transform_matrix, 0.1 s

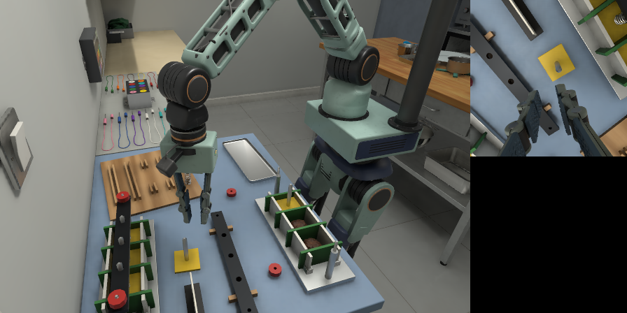R 543 253 127, 0 1 -100, 92 -39 -1, 24. Base. Camera 615 760 586, -25 -81 -53, -96 30 1
matrix: 0.388 0.922 -0.004 0.543 0.922 -0.388 0.011 0.253 0.009 -0.008 -1.000 0.127; gripper: 0.024
base: 0.000 0.000 0.000

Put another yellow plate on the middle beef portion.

matrix: 0.376 0.927 0.005 0.569 0.927 -0.376 0.009 0.258 0.010 0.001 -1.000 0.124; gripper: 0.030
